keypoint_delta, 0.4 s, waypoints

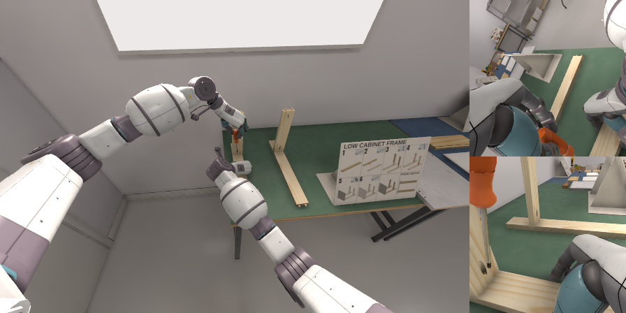R 30 717 597, -7 84 54, 99 1 12, 34, tips 21 20 153, 21 94 154, 9 56 79. L 2 483 625, 8 93 37, -95 -4 30, 10, tips 24 -43 152, 35 -77 155, 8 -71 153. Base. Head 2 46. Camera 1538, 0 72 70, 100 0 0

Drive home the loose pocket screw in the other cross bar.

R500500500515501501485500498t502529494i505471494m500500500 L529507509484502488466498513t500476491i496517494m500509496 B500500500
